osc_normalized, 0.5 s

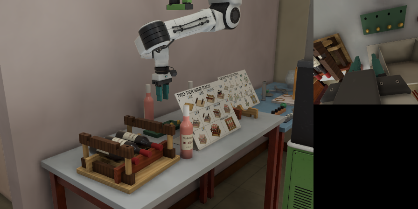R 593 108 222, -2 1 -100, 0 -100 -1, 36. Base. Camera -404 1245 619, 65 -71 -27, -74 -67 -3

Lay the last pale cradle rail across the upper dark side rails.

[0.017, -0.747, -0.043, -0.009, -0.007, -0.043, 0.24, 0.000, 0.000, 0.000]
